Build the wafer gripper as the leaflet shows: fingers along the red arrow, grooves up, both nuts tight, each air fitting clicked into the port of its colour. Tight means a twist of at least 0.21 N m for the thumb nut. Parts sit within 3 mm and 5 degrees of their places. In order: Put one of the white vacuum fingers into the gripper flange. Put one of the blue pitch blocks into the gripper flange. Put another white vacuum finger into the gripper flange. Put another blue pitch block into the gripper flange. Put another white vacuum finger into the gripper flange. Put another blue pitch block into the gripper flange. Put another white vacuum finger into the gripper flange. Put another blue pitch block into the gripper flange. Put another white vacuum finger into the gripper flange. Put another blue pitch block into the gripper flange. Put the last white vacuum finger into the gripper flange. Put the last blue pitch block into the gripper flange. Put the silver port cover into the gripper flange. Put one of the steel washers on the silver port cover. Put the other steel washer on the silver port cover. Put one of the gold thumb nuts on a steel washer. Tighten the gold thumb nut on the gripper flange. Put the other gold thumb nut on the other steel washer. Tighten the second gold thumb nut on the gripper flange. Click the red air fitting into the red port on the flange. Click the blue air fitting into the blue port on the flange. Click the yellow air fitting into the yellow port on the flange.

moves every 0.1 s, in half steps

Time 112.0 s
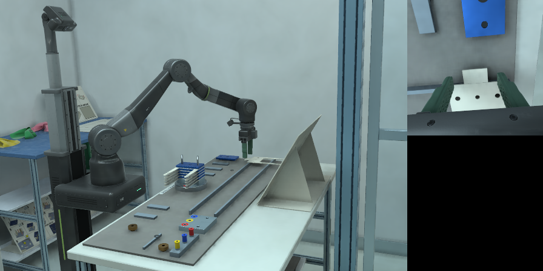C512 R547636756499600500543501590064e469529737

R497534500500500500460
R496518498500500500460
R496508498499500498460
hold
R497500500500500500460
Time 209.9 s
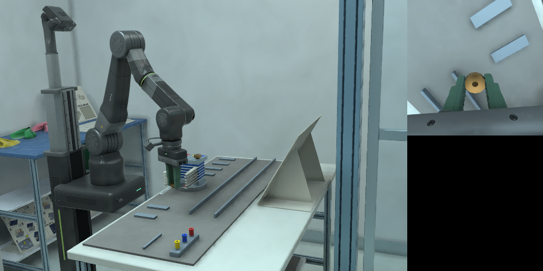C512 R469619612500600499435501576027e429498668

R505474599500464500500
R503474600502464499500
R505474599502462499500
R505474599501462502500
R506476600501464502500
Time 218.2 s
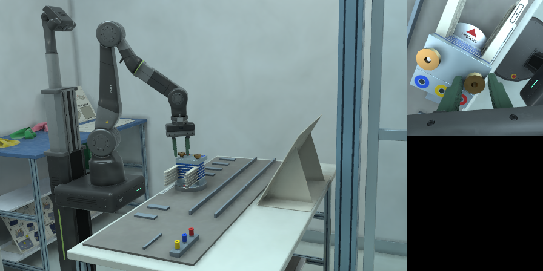C512 R473611680500600500404500473037e409488699

R499498498500386500500
R500500500500394500500
R500500500500434500500
R500500500500476500500
hold
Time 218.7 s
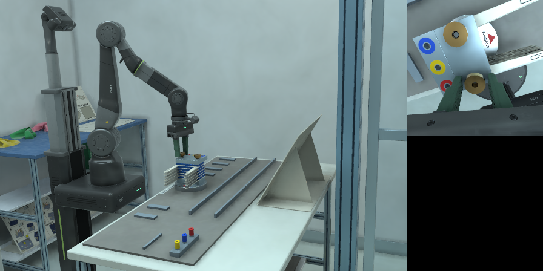C512 R473611680500600499437500423037e409488699

R497500500500500500463
hold
hold
hold
hold
hold
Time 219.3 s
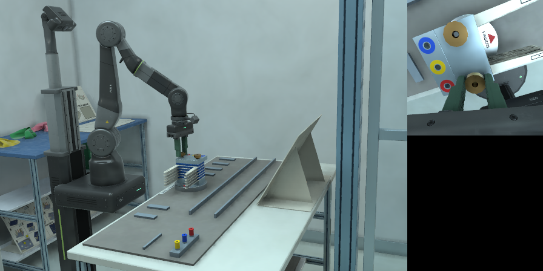C512 R473611680500600500437500423027e409488699

R499500498500546500500
R499500498500594500500
R499500498500612500500
R499500498500614500500
R499500498500614500500
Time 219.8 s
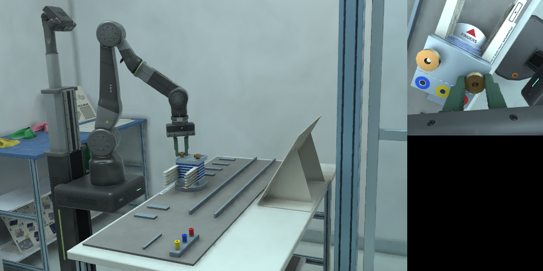C512 R473611680500600499400500497027e409488699

R499500498500614500500
R499500498500614500500
R499500498500614500500
R499500498499614498500
R497500500499614498500
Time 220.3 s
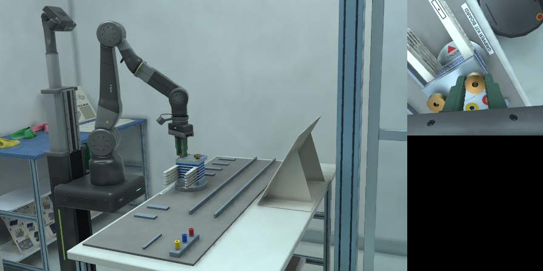C512 R473611680500600500447500585027e409489699

R497500500499614498500
R497500500499614498500
R497500500499614498500
R497500500499614498500
R497500500500614500500
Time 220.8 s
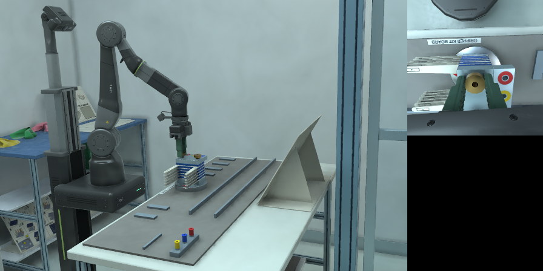C512 R473611680500600500547500588027e409488699

R497500500500614500500
R497500500500614500500
R497500500500614500500
R497500500499614498500
R497500500499614498500
